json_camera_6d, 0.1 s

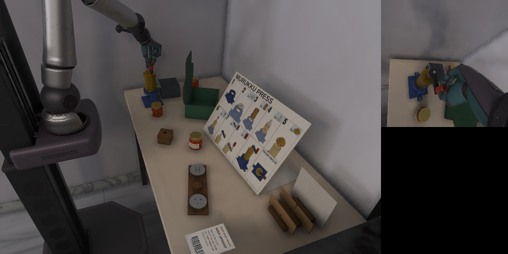R -190 -304 1231, 0 81 58, 37 -54 76, 14, tips 15 33 124, 24 61 125, 6 62 125, -10 43 56, -22 42 51. Base. Camera 731, 1 -81 -59
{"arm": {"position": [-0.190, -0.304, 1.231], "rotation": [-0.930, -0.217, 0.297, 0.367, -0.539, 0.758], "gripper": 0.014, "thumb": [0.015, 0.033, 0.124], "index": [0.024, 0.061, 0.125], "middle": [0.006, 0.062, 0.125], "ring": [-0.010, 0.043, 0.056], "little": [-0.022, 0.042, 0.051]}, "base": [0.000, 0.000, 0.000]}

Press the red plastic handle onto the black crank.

{"arm": {"position": [-0.190, -0.303, 1.232], "rotation": [-0.930, -0.217, 0.297, 0.367, -0.540, 0.757], "gripper": 0.000, "thumb": [0.015, 0.044, 0.120], "index": [0.023, 0.055, 0.123], "middle": [0.006, 0.056, 0.123], "ring": [-0.011, 0.043, 0.056], "little": [-0.021, 0.042, 0.051]}, "base": [0.000, 0.000, 0.000]}
